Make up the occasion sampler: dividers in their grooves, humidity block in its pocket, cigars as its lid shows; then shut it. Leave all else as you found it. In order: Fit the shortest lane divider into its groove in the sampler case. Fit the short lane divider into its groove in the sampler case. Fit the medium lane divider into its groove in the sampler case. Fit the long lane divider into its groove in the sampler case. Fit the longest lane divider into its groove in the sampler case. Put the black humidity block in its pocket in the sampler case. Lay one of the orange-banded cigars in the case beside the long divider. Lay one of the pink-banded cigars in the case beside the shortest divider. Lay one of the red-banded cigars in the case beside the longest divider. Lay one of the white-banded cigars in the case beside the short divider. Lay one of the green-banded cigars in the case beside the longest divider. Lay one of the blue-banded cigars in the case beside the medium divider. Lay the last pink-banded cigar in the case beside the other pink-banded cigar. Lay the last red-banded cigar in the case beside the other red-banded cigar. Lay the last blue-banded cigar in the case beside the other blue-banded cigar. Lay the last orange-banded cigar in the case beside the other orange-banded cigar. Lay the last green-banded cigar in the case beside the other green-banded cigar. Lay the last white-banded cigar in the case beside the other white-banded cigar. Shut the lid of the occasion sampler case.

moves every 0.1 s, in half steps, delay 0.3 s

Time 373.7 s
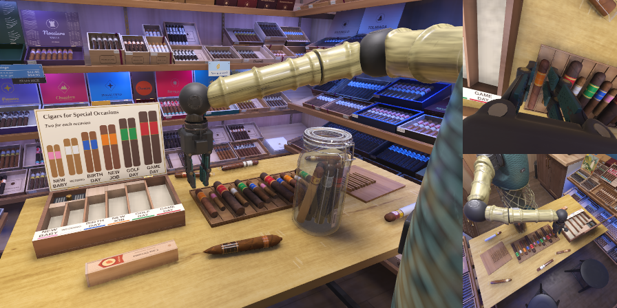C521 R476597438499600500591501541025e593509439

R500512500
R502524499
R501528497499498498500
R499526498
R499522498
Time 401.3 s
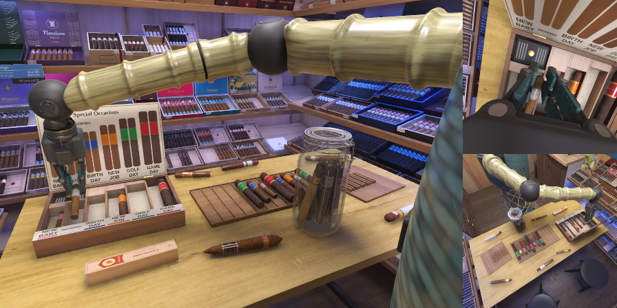C521 R399590414489596524592500540018e522507414

R505516496500500500510
R504508498500500500505
hold
hold
hold
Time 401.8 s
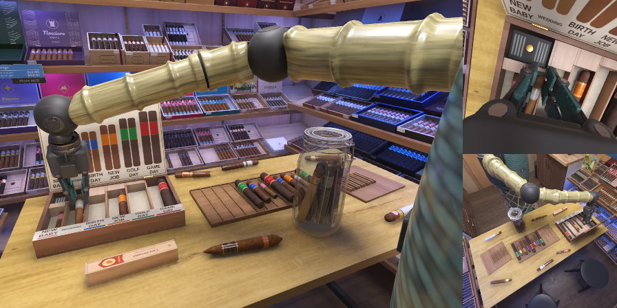C521 R401597413489596524592500540020e522509414

hold
R503478501
R512460504499500498500
R544462516498500496500
R577478528497500493500
R599492539496500491500e576488546
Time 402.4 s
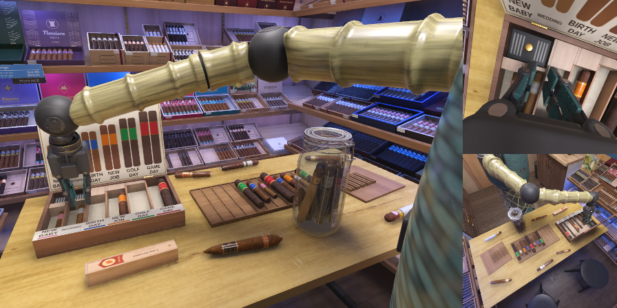C521 R401595413489596524592500540023e523509415

R606500540495500489503e587494546
R608504539495500489503
R609506537495500489500
R608502539495502489500
R609506539494502490500
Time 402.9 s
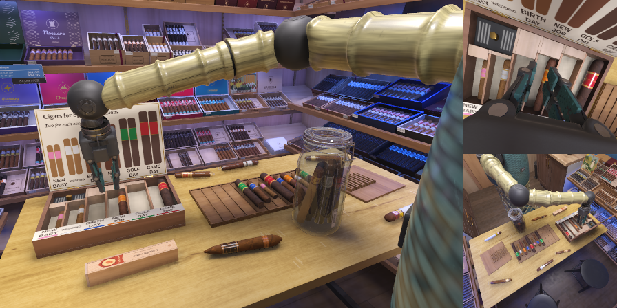C521 R421590421495597522591496541025e539503425

R608506539494500490500e585496527
R608504539495500487500e584502524
R608504539495502487500
R608504539495502489500
R609504539495500489500
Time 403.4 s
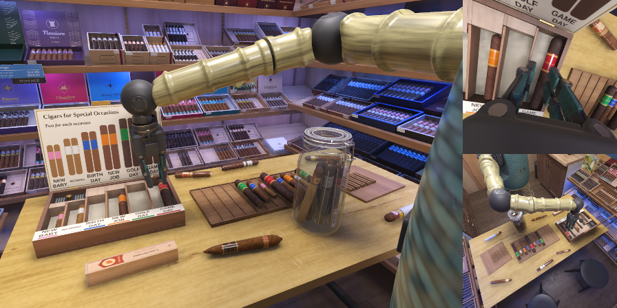C521 R452591433504598518591489541026e567501435

R607504538495500489500
R607504538495500489500e581498507
R607504538495500489503e582502505
R604508537495502489500e579502502
R595512534496502491500e569500499
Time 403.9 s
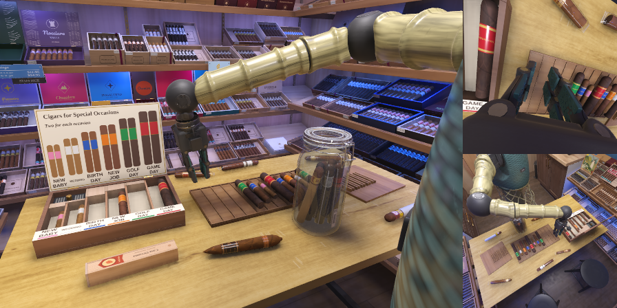C521 R481592444514598514589482541026e590499439

R565524525497500493500e543508499
R533532512e515514500
R512524504e504510500
R503508501e500502500
Re500500500
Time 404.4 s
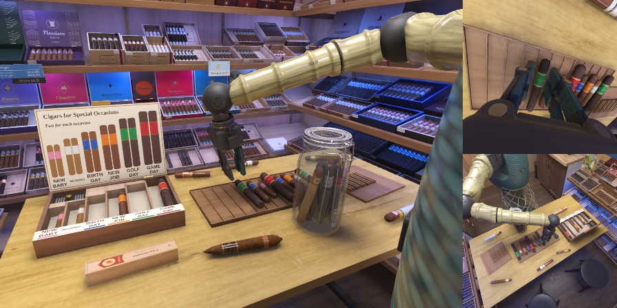C521 R504597452521597510588477542029e605501439

hold
hold
R503504501498500505500
R507508501494500511500
R510516502493500514500
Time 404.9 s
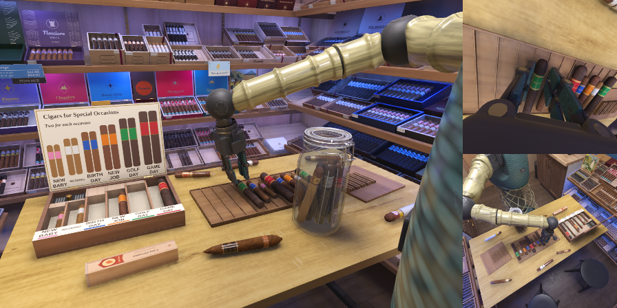C521 R505599453521597510588476541029e605501439

R507522501495500513500
R505522502497500508500
R502518499
R498510496
R495504498499500503500
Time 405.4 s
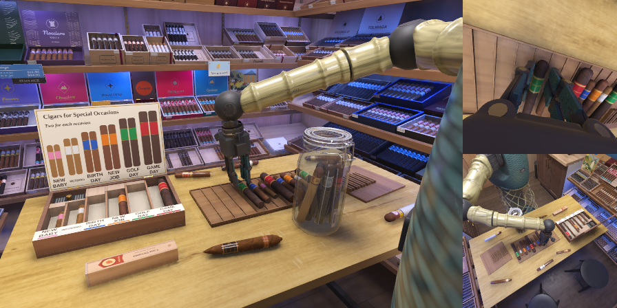C521 R506603453512599506590487542029e612504438

R497504499495500513500
R502508499490500522500
R504506500492502516500
R500500500
hold
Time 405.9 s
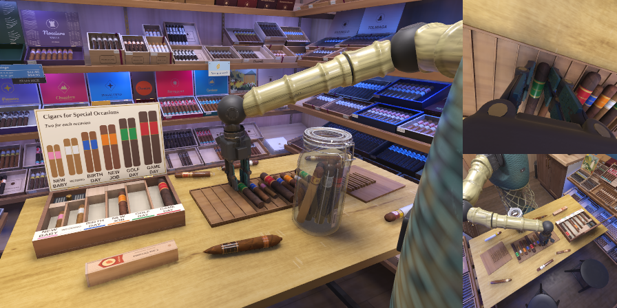C521 R506605453506600503590494543029e616507438

R499498498500500500492
hold
R500500500
hold
R499496498
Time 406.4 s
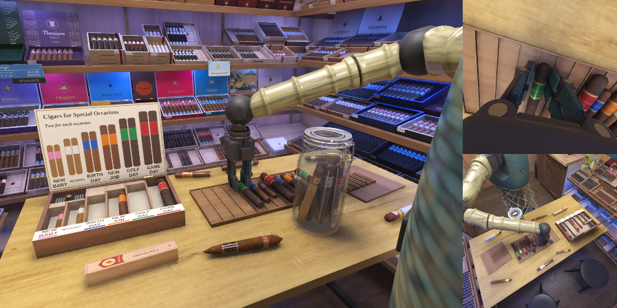C521 R506606453501600500591499542027e618507438

R499480498500500500496
R497458499e508492499
R490436498
R478426494501500502500
R447438488505500502500
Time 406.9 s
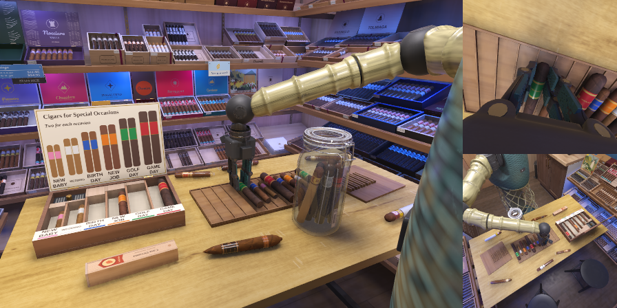C521 R506603453500600500591500542024e619506438

R420460479507500501500
R399480477507500501500
R392488476506502504500e407498506
R391492474508502503500e406502503
R393492473509500505500
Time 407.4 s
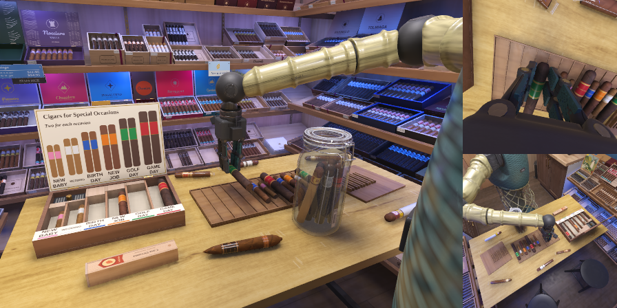C521 R496589451499600503591500542024e612501438

R394494475509500505500
R394494475509502505500
R393494473508502503500
R391494474508502503500e402506483
R395494477509500505500
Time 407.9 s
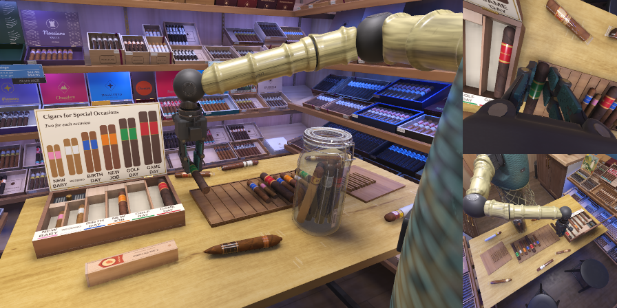C521 R464587443496599510591500541024e581499438

R404496477509500505500
R428504483506500504500
R454516489
R481514495
R496504500501500502500
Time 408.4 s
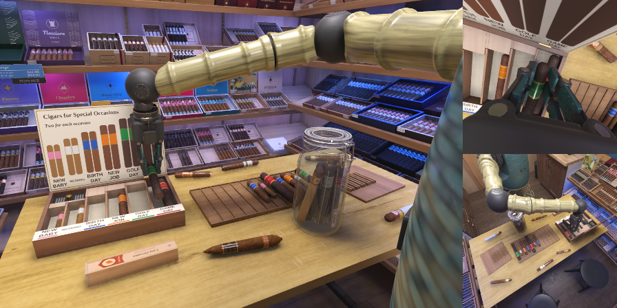C521 R437585436493598516592500540024e556500432

hold
hold
R500514496
R502526495502500499500
R505534496
